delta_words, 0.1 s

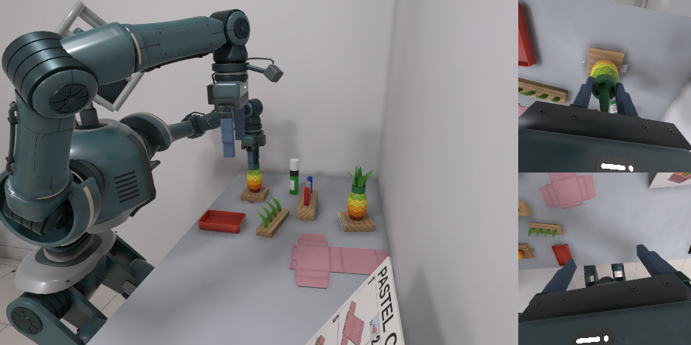R -54 177 647, 0 100 0, -11 0 -99, 110. L -31 406 1159, 0 100 0, 34 0 94, 39. Base. Camera 535, -1 35 94, 100 3 0

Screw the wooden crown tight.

R right 0 L down 1 away 1 cw 1 close 6 B500500500
